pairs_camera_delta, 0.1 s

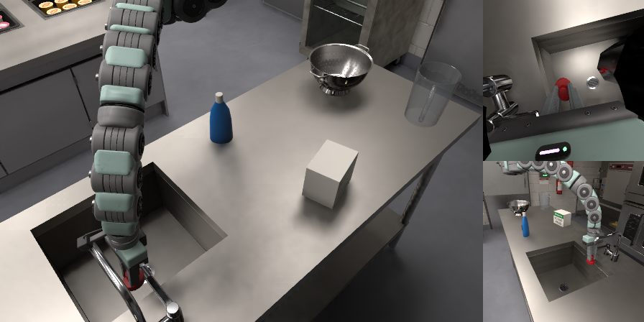R -269 278 939, -9 76 65, -67 -53 52, 21. Base. Camera 1822, 0 -70 -72

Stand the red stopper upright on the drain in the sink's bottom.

position x=-12 y=-10 z=+39 rotation rx=+0.1 ry=+0.1 rz=+0.0 grip=-3 | base forward=+0 left=+0 turn_left=+0.0
